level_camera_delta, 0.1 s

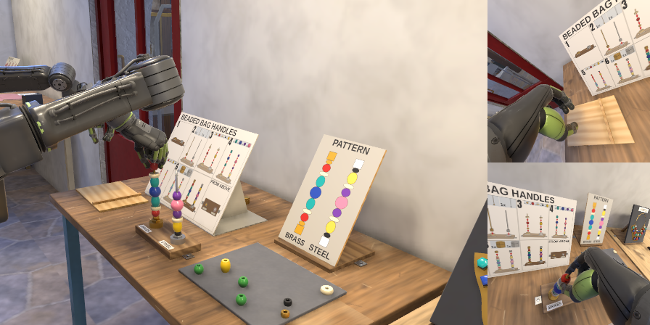R -230 348 1191, 0 95 30, 100 0 1, 8, tips 16 31 124, 15 63 126, 6 44 64, -10 42 57, -22 41 52. L -439 339 1440, 1 100 0, -60 1 -80, 25, tips 15 -27 125, 23 -67 125, 6 -66 126, -10 -40 66, -21 -39 60. Base. Camera 547, 0 27 96, 100 -2 0

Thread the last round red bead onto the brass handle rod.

R500507501500500500492t501506498i501494498m500500500r500500500l500500500 L500500500500500500501t500500500i500500500m500499499r500500500l501500499 B500500500
